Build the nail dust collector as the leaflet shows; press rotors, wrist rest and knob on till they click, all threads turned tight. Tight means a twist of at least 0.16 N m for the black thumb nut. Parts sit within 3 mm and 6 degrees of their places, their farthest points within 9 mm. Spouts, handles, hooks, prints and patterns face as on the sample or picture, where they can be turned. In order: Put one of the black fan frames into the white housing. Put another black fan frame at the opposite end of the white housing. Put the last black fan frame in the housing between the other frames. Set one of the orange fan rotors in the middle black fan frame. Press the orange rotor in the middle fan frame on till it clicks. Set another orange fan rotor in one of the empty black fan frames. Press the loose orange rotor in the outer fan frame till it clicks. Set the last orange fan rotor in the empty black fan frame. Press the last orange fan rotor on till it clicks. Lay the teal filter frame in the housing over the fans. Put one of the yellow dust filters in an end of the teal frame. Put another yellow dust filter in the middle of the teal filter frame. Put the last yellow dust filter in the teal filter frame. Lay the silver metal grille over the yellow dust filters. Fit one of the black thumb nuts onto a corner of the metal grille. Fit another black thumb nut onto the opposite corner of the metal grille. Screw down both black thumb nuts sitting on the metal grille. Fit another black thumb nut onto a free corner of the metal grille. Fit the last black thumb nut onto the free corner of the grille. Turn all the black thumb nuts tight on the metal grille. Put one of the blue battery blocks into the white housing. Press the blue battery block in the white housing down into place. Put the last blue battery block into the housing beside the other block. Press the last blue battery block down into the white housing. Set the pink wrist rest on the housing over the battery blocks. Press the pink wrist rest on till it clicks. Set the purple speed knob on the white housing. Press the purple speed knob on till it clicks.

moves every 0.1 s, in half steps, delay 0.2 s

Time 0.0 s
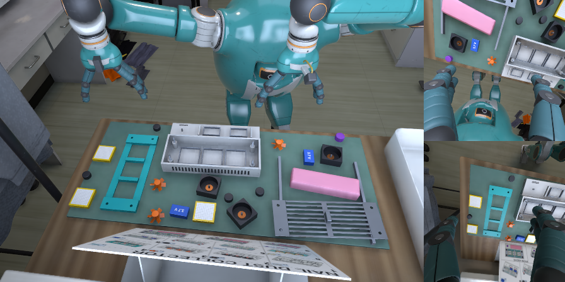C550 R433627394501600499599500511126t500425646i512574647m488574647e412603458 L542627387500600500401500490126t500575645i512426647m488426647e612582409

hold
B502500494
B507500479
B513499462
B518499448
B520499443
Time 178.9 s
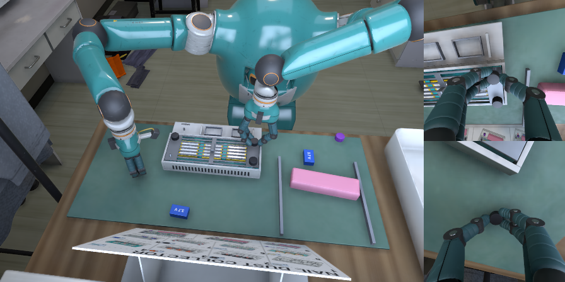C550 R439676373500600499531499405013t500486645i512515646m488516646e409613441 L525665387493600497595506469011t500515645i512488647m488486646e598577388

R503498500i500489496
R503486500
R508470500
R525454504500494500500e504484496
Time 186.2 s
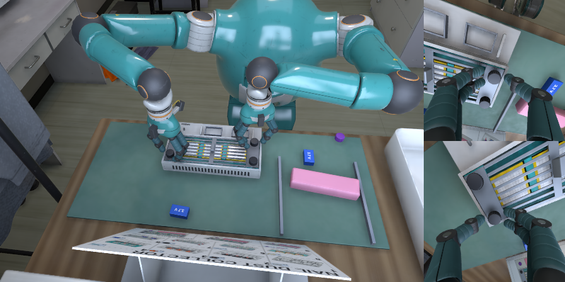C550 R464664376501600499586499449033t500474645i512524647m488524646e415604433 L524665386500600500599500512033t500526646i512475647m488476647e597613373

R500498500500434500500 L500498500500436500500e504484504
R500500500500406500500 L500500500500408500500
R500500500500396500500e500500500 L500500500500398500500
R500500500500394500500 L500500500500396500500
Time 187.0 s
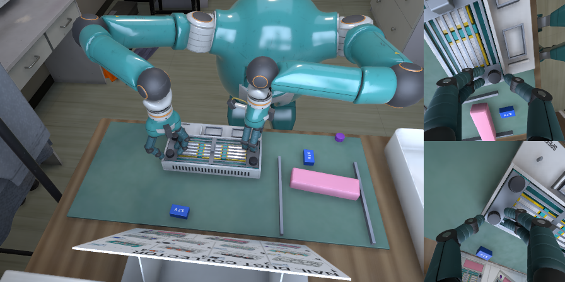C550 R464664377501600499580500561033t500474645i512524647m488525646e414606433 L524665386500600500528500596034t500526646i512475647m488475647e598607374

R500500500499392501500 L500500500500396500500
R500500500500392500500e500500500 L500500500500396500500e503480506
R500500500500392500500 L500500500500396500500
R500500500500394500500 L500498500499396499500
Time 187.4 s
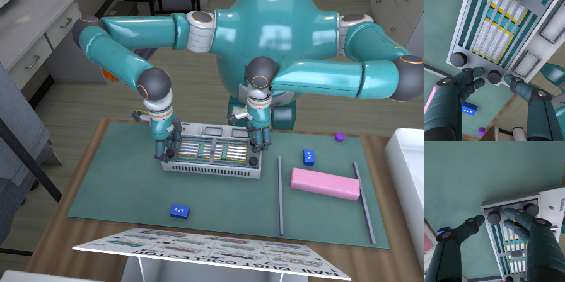C550 R464664376501600499510501599033t500474645i512524647m488525646e414607433 L524665386500600500452500588034t500526646i512475647m488475647e598603375

R500500500500394500500 L500498500500396500500
R500500500500392500500 L500500500500394500500e501478507
R500500500500392500500e498496504 L500500500500396500500
R500500500500392500500 L500500500500396500500
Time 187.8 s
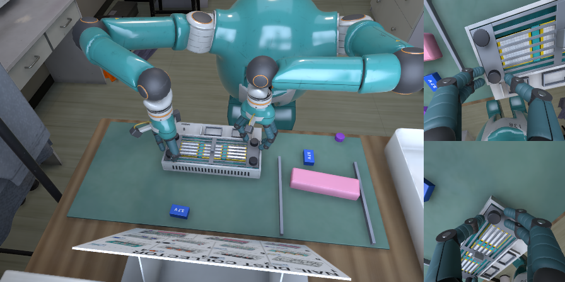C550 R464664376501600499434501576033t500474645i512524647m488525646e414608432 L524665386500600500404500527034t500526646i512475647m488475647e598599377

R500498500500392500500 L500500500500396500500
R500500500500392500500 L500500500500396500500e495476510
R500500500499392499500 L500500500500396500500
R500500500499392499500 L500500500500396500500
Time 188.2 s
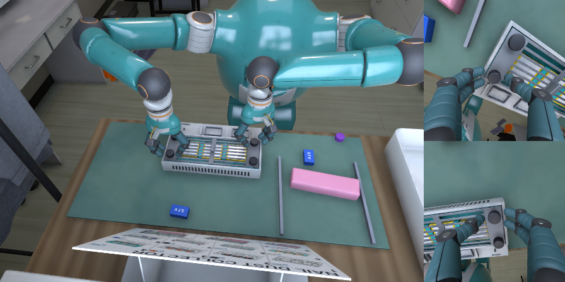C550 R464664376501600499400501503033t500474645i512524647m488525646e414608432 L524665386500600500413500450034t500526646i512475647m488475647e598595378

R500502500500392500500 L500500500500396500500e492474512
R500502500500392500500 L500500500501394499500
R500500500500394500500e500498500 L500498500501396499500
R500498500499392501500 L500500500500396500500
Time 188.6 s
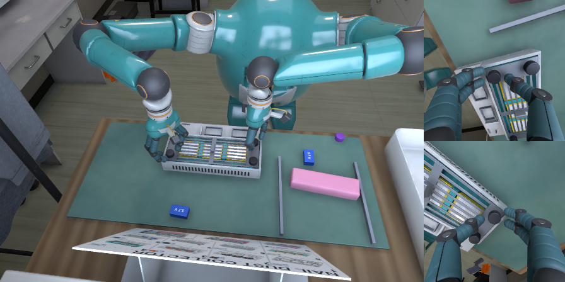C550 R464664376501600499429500429033t500474645i512524647m488525646e414610432 L524665386500600500475500403034t500526646i512475647m488475647e597589381

R500498500499392501500 L500500500500396500500
R500502500500392500500 L500500500500396500500
R500502500500392500500e500500500 L499498499500396500500e489468521
R500500500500400500500 L500500500500404500500
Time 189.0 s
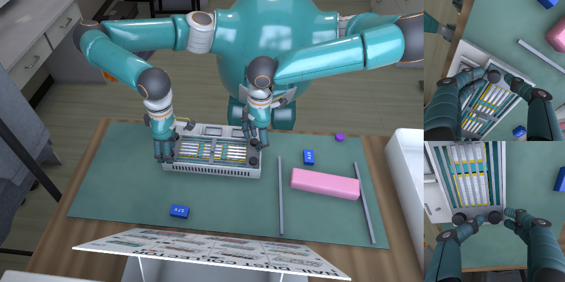C550 R464664377501600499504499400033t500474645i512524647m488525646e414610432 L524665386500600500552500414034t500526646i512475647m488475647e596584384

R500498500500438500500 L500500500500440500500
R500500500500478500500 L500500500500478500500
L501500499
hold
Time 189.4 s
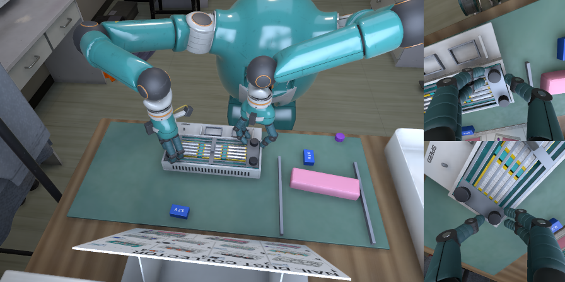C550 R464664377501600499558499418033t500474645i512524647m488525646e414610432 L524665386500600500589500455034t500526646i512475647m488475647e594580387

hold
hold
R499502499t500505500i500494500m500496500 Lt500495500i500505500m500505500
L500502500501500499500
Rt500505500m500496500 Lt500495500i500505500m500505500
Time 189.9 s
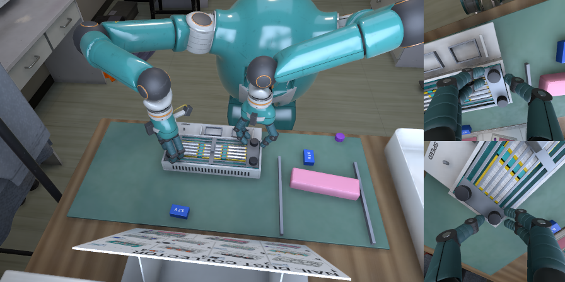C550 R464664376501600499558498419032t500475645i512523647m488524646e414610432 L524665386500600500589500455032t500525646i512476647m488476647e594580387

R500500500500508500500t500505500i500495499m500496500 L500502500500508500500t500495500i500505500m500505500
R500500500500546500500i500497500m500496500 L501500501500546500500t500497499i500502499m500503499
R500500500500588500500m500496500 L501500501500586500500t500487495i500510497m500510497
R500500500500606500500t500506498i500496499m500497499 L500500500500602500500t500496498i500503499m500503499
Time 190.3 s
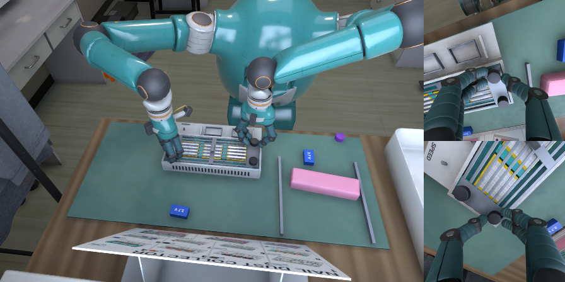C550 R463664376501600499545499411020t500481646i512517646m488519646e414610432 L524665386500600501582500442020t500519645i512482646m488482647e594581385

R500500500500610500500t500514494i500490496m500492497e501492501 L500500500500606500500t500487495i500509497m500509497
R500500500500610500500t500515493i500489495m500491496 L499500501500608500500t500480491i500513495m500515494
R501498499500610500500t500511495i500492497m500495498 L499500501500608500500e505522487
R500498497500610500500t500513495i500490497m500495499 L499500501501608501500i500511496m500514495
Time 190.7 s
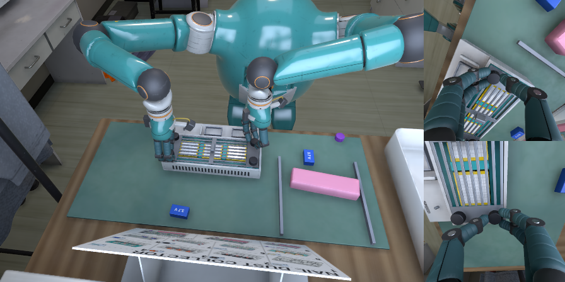C550 R463664377501600499466499406014t500483644i512515646m488514644e414609432 L524665386501600500516500401013t500516644i512487645m488485645e596588382

R500498497500610500500t500515494i500489496m500494498 L500498503500608500500t500483493i500509497m500512496
R500498497500610500500i500488496 L500498503500606500500t500485494i500508498m500510497
R499498499500612500500i500489496e501492501 L500500503501608499500t500487495i500506498e503520492
R499498499500612500500t500514495i500490497m500495499 L503500503501608499500t500488495i500505498m500508497
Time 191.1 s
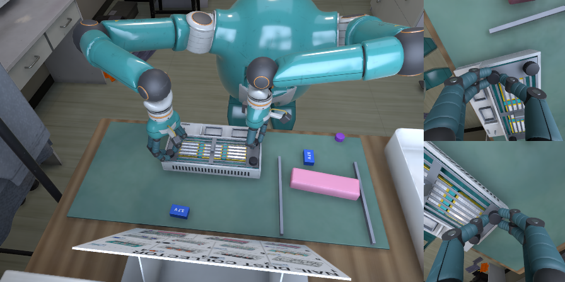C550 R464665377501600500407501462013t500483645i512514646m488513645e414609432 L524665386500600500439500420013t500516645i512487645m488486646e597593379

R499498499499610501500t500513495i500491497m500496499 L503500503500608500500t500490496i500503499m500506498
R496498498500610500500t500512496 L503500503500608500500t500492497i500502499m500504498
R497498500500610500500t500510496i500493497m500498499e500492503 L504500502500608500500t500493498i500501500m500504499e503518494
R497498500500610500500t500509497i500494498m500499500 L503500500501608499500m500503499
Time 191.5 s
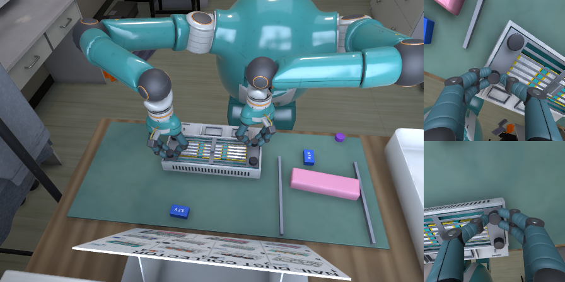C550 R464664376501600499410501543013t500483645i512514646m488513645e414608432 L524665386500600500401500490014t500517645i512487645m488486646e598598377

R497498500501612501500t500507498i500496499m500501500 L503500500501608499500i500501500
R497500500501612501500t500506498i500496499 L503502500500608500500t500493497i500500499m500502499
R497500500500610500500t500505498i500497499m500501500 L503500500500608500500t500494498i500499500m500501500e502514496
R499500501500610500500t500504498i500497499 L503500500500606500500t500495498
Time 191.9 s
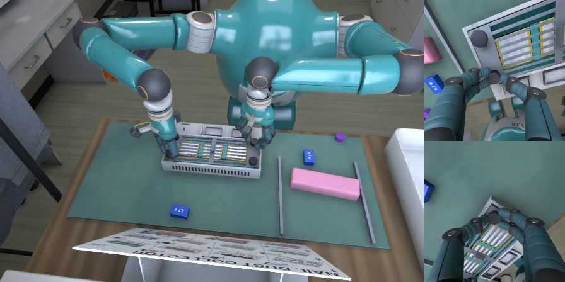C550 R464664376501600499472501596015t500483645i512515646m488515645e414607432 L524665386500600500425500566015t500518645i512486646m488486646e598603375

R499500501501610501500i500498499e501492501 L503500500500606500500t500494498i500501500m500502499
R499500501501610501500 L503500500501608499500t500493498m500503499
R499498501500610500500t500507498i500496499m500498500 L503500497501608499500i500503499m500504498
R499498501500610500500t500509497i500493498m500496499 L501500499500606500500m500504499e500512497
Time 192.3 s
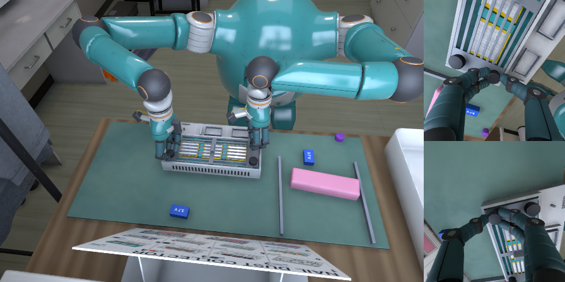C550 R464664376501600499552501585015t500483645i512515646m488515645e414606433 L524665387500600500496500600015t500517645i512485646m488485646e598607374

R500500503500610500500i500493497m500495498 L501500499500608500500m500503499
R500500503500610500500t500509497i500492497 L501500499500608500500t500494498i500501500
R501500501501610499500t500507498i500494498m500497499e503492500 L501500499501606501500t500495498m500502499
R501498501501610499500t500506498i500495499m500498500 L501500499501608501500t500496499
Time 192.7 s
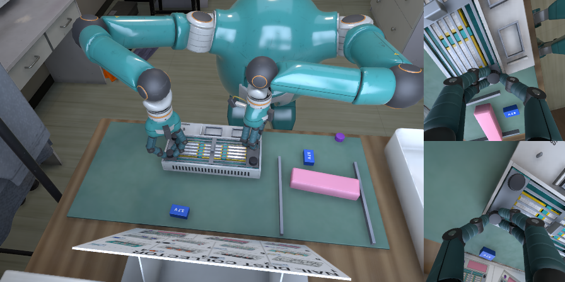C550 R463664376501600498598500518014t500483645i512515646m488514645e414606433 L524665386501600500570499571015t500517645i512485646m488485646e598611374

R501498501500602500500i500496499m500499500 L500500500500600500500i500501500m500501500e499508499
R500500500500564500500t500505499m500499500 L499500499500562500500t500497499
R500500500500522500500t500504499i500497499m500500499 L499500499500522500500
Rt500503499i500498499m500501500 Lt500498499i500500499m500501500
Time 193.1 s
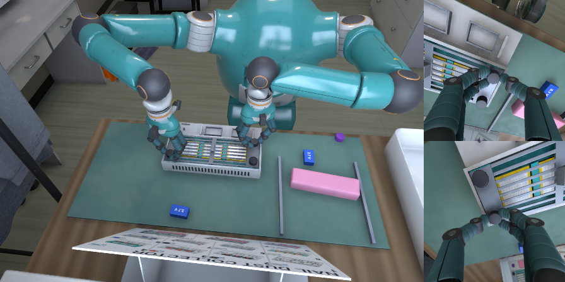C550 R463664376501600499588499452015t500483645i512515647m488515646e415605433 L524665386501600500599499512016t500517646i512485646m488484646e598613373

Rt500502499 Li500499500
Rt500501499i500499499 Lt500498499
Rt500501500i500499500 Lt500499500i500500501m500500499
Rt500499500i500501500 Lt500501500m500499500
Rt500498500i500502500m500502500 Lt500502500i500498500m500497500
Rt500497500i500503500m500504500 Lt500503500i500497500m500496501
Rt500496500i500504500m500505500 Lt500504500i500495500m500495500
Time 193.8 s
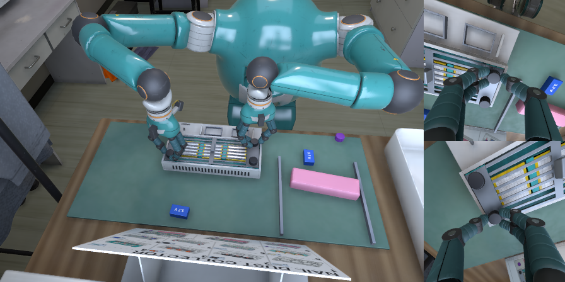C550 R463664376501600499587499451018t500481646i512517647m488516646e415605433 L524665386500600500599500511018t500519646i512484647m488484646e597613373

Rt500494500i500507500m500507500 Lt500506500i500493500m500493500
Rm500505501
hold
Ri500502500m500502501
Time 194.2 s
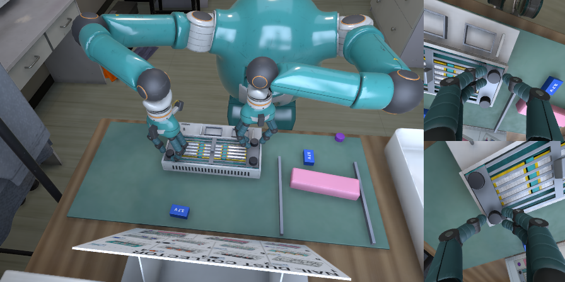C550 R463664376501600499587499451030t500475646i512523647m488523646e415605433 L524665386500600500599500511030t500525646i512477647m488477646e597613373

R500500500500498500500 L501500501500498500500
R500498500500484500500 L501500501500484500500
R500496500500466500500 L500498500500466500500
R500498500500436500500 L500498500500436500500
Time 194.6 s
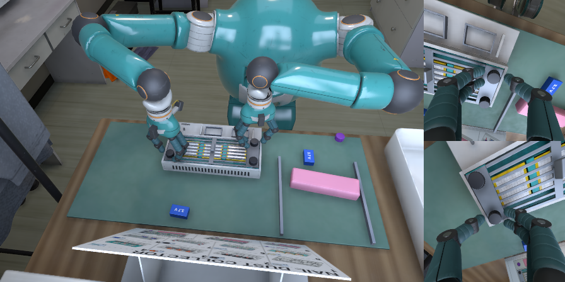C550 R463664376501600499589499455033t500474646i512524647m488524647e414605433 L524665386500600500599500516033t500526646i512476647m488475646e598613373

R500500500500408500500 L500498500499408499500
R500500500500394500500 L500500500499398499500e498480504
R500500500500392500500e501498499 L499500499500396500500
R500500500500394500500 L500500500500396500500
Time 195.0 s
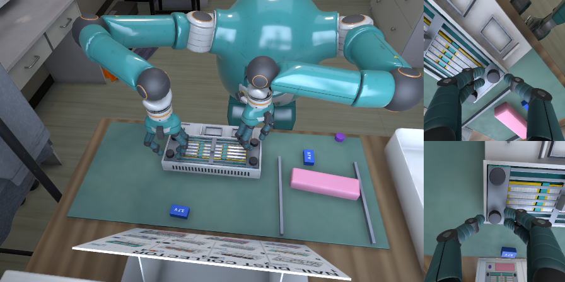C550 R463664376501600499599499516033t500474646i512524647m488524647e414606433 L524665386501600500572499570033t500526646i512476647m488475646e597610374

R501498499500394500500 L500500500500396500500
R500502500500392500500 L500500500499394499500
R500500500500392500500 L501498499499394499500e500478506
R499500501500392500500e500502500 L500500500497394500500
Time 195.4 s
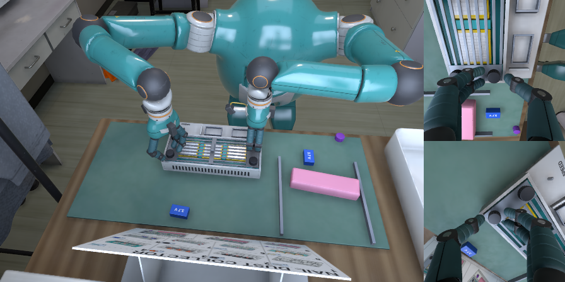C550 R464664376501600499556500583033t500474646i512524647m488524647e414606433 L524665386501600501500499600033t500526646i512476647m488475646e598607374

R500500500500394500500 L500500500499396501500
R500500500500394500500 L500500500500396500500
R500500500500392500500e500500500 L500500500500396500500
R500500500500392500500 L500500500500396500500
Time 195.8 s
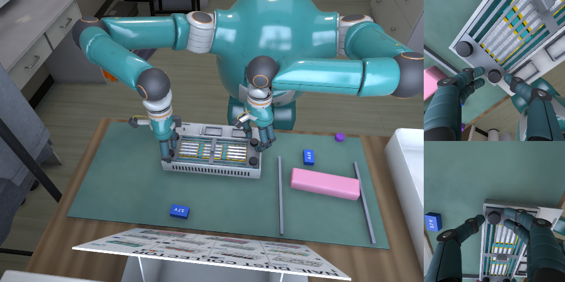C550 R463664376501600499479501598033t500474646i512524647m488524647e414607432 L524665386500600500428500570033t500526646i512476647m488475646e598603376

R500500500499394499500 L500500500500396500500e500474508
R500502500500394500500 L500500500499394499500
R500498500500392500500 L500498500499394499500
R500500500500392500500e500500500 L500500500500396500500
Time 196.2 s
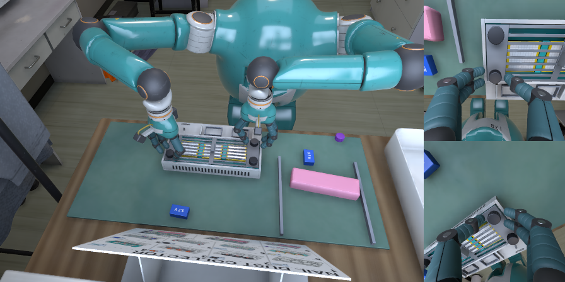C550 R463664376501600499414501551033t500474646i512524647m488524647e414608432 L524665386501600500400501498033t500526646i512476647m488475646e598598377

R500500500500392500500 L499500499500396500500
R500500500500392500500 L500500500500396500500
R500500500500392500500 L500500500500394500500e497474511
R500500500500394500500 L500500500499394499500
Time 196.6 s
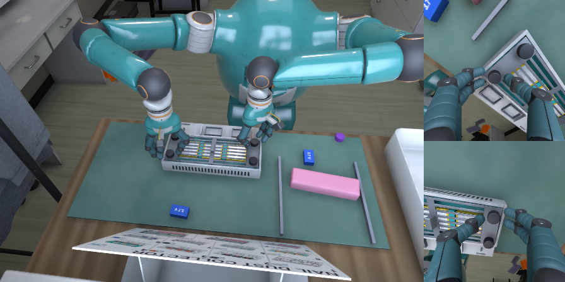C550 R463664376500600499404500472033t500474646i512524647m488524647e414609432 L524665386500600501431501427033t500526646i512476647m488475646e598594379

R500500500500394500500e500500500 L500498500499396499500
R500500500501392499500 L500500500500396500500
R500500500500392500500 L500500500500394500500
R500500500500394500500 L500500500500396500500e494472517
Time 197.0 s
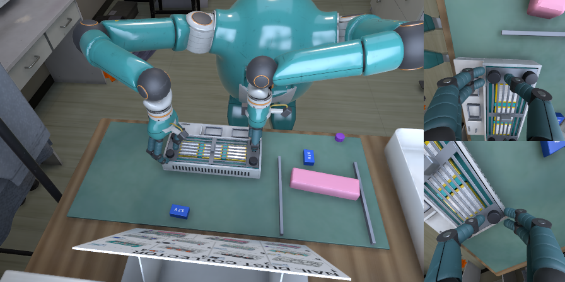C550 R463664376501600499454500411033t500474646i512524647m488524647e414609432 L524664386500600500505500400033t500526646i512476647m488475646e596588381

R500500500500394500500e500500500 L500498500500396500500
R500500500500392500500 L500498500500396500500
R500500500500400500500 L500500500499404499500
R500502500500438500500 L500502500499440499500
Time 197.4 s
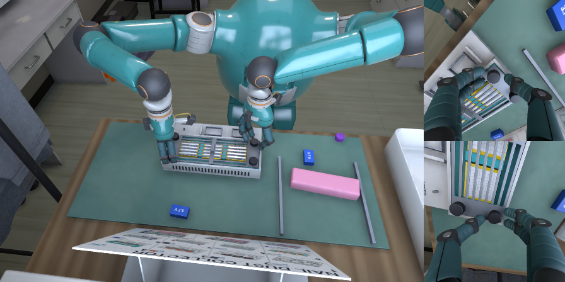C550 R463664376501600499533499406033t500474646i512524647m488524647e414610432 L524664386500600501575500434033t500526646i512476647m488475646e595582385

L500500500500478500500
hold
R500498500500500500500
hold
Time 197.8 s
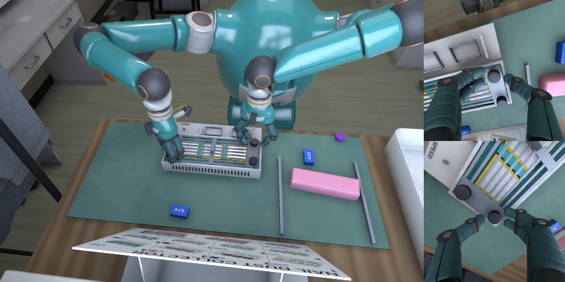C550 R463664376501600499558499418033t500474646i512524647m488524647e414611432 L524665386501600500590500456033t500526646i512476647m488475646e594580386

R500500500
Rt500505500i500496500m500495500 Lt500495500i500504500m500504500
R500502500t500506500i500495500 L499502499t500494500i500505500m500505500
R500504500i500495500m500495500 L499502499499500501500i500505500
Rt500505500i500495500m500495500 Lt500495500i500505500m500505500
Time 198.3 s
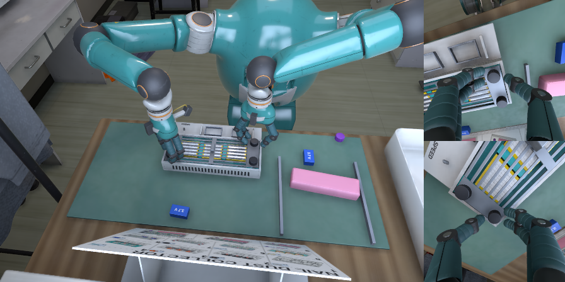C550 R463664376501600499558499418029t500477646i512523647m488522647e414611432 L524665386501600500590500456029t500523646i512477647m488477646e594580386

R501502501500508500500t500505499i500497499m500496499 L500500500500508500500i500504500m500505500
R501500501500546500500t500514495i500490497m500489497 L500500500501546501500t500492497i500506498m500505498
R500500500500588500500t500521490i500484494m500484494e501492501 L499500501501586501500t500484493i500512496m500511496
R501498499500606500500t500517492i500488495m500488495 L499500501500604500500t500499500i500500501m500501501
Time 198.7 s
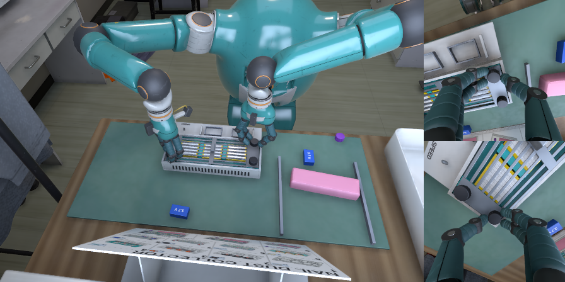C550 R464665377501600499552499415018t500482646i512517646m488517646e413611432 L524665386500600500586500450019t500518646i512483647m488483646e595581385

R500496497500610500500t500510496i500495498m500495498 L499500501500606500500t500498500i500500501m500500501
R500496497500612500500t500505498i500499500m500499500 L499500501500608500500t500493497i500504498m500503499
R500496497500610500500t500504498i500499500m500500499e501492501 L500502500500608500500t500489496i500507497m500506498e505524487
R500498497500610500500m500499499 L500502500500608500500t500492497i500504498m500503499
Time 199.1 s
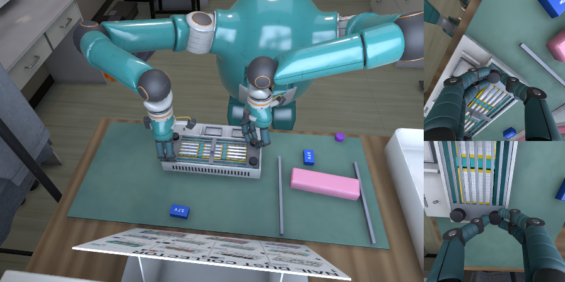C550 R464665377501600500475500403013t500484645i512514645m488513645e414610432 L524665386500600500527500404016t500518646i512484647m488485646e597588381

R499498499499612501500 L500500503500608500500t500494498i500502499m500502499
R499498499499612501500t500509497i500497499m500496499 L501500501500606500500t500495498
R499498499500612500500t500512495i500494498m500494498e500492503 L501500501500608500500e503520492
R499498499500610500500t500513495 L501500501500608500500t500494498
